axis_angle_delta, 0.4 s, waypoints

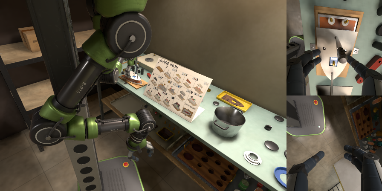R 160 -217 41, 31 1 -95, 95 4 31, 49, tips 0 -34 146, 12 32 147, -12 32 147. L 318 544 66, 2 -3 -100, 90 43 0, 63, tips 0 39 145, 12 -43 146, -12 -41 147. Base. Camera -28 -694 775, 28 76 -59, 95 -31 4

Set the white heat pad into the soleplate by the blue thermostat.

right position: 0.0 0.0 0.0; gripper: 5.0; thumb: 0.0 0.0 0.0; index: 0.0 0.0 0.0; middle: 0.0 0.0 0.0
left position: 0.0 0.0 -1.1; gripper: 4.9; thumb: 0.0 -2.0 -0.4; index: 0.0 1.7 -0.2; middle: 0.0 1.7 -0.2
base: 0.0 0.0 0.0
